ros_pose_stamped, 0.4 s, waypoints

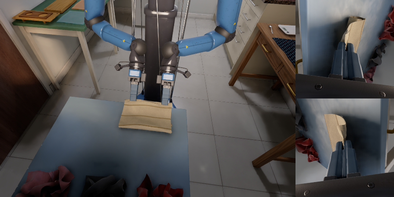R 344 -74 187, 72 0 -69, -69 0 -72, 2. L 347 66 187, 72 0 -69, 69 0 72, 2. Base. Camera 794 29 727, -65 -6 -76, -12 99 3
right_pose: {position: {x: 0.3439, y: -0.0735, z: 0.1868}, orientation: {x: -0.651, y: 0.650, z: -0.278, w: 0.276}}
right_gripper: {position: 0.0018}
left_pose: {position: {x: 0.3473, y: 0.0661, z: 0.1874}, orientation: {x: 0.649, y: 0.652, z: 0.277, w: 0.276}}
left_gripper: {position: 0.0019}
base: {forward: 0.0000, left: 0.0000, turn_left: 0.000}

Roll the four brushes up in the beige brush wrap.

right_pose: {position: {x: 0.3328, y: -0.0742, z: 0.1556}, orientation: {x: -0.642, y: 0.640, z: -0.299, w: 0.297}}
right_gripper: {position: 0.0031}
left_pose: {position: {x: 0.3354, y: 0.0659, z: 0.1555}, orientation: {x: 0.640, y: 0.643, z: 0.298, w: 0.297}}
left_gripper: {position: 0.0030}
base: {forward: -0.0010, left: 0.0002, turn_left: 0.000}
